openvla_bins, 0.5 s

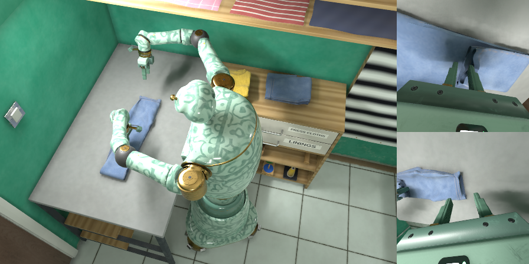R -288 -319 1797, -5 74 67, 18 -66 73, 50. L -379 70 1709, -2 67 74, -27 71 -65, 24. Base. Camera 1501, -2 -54 -84

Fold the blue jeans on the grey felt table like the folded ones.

128 128 128 128 128 128 116 130 107 115 156 135 122 56 128 128 128
